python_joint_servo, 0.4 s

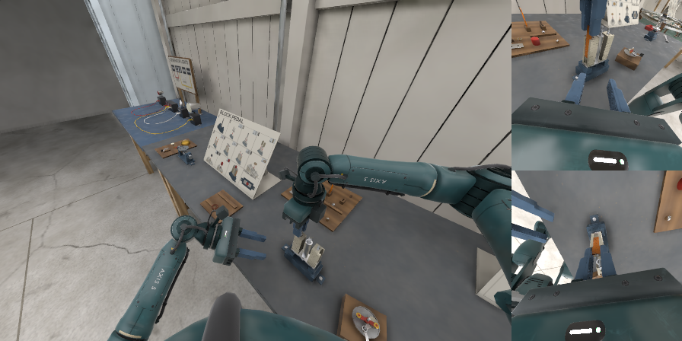R joints 77 48 -82 122 -96 95 37, 368 -170 142, -3 -2 -100, 58 -81 0, 15. L joints 12 6 -24 101 -103 83 -68, 359 -62 94, -17 -93 -34, -98 19 -2, 40. Torso joints 446. Base. Camera 115 -12 548, 79 -11 -60, -14 -99 0
right.servo_j([1.349, 0.837, -1.427, 2.122, -1.682, 1.659, 0.650])
right.gripper.move(0.015)
left.servo_j([0.213, 0.104, -0.412, 1.759, -1.797, 1.450, -1.186])
left.gripper.move(0.040)
torso.move(0.446)
base.move(0.000, 0.000, 0.000)

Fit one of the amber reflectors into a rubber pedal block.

right.servo_j([1.332, 0.838, -1.438, 2.121, -1.706, 1.643, 0.648])
right.gripper.move(0.000)
